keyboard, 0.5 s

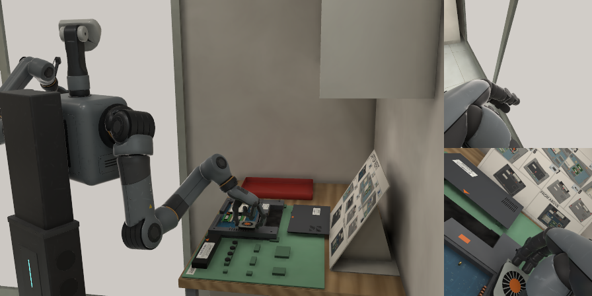R 72 603 1461, 0 100 0, 98 0 -21, 53, tips 17 10 124, 27 80 125, 6 79 124, -14 42 57. L -630 254 1918, 64 63 45, 76 -43 -49, 96, tips 17 13 122, 29 -106 123, 6 -107 125, -18 -107 121. Base. Camera 666, -1 23 97, 100 3 0

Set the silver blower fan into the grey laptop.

R> a20 f11 w59 x15
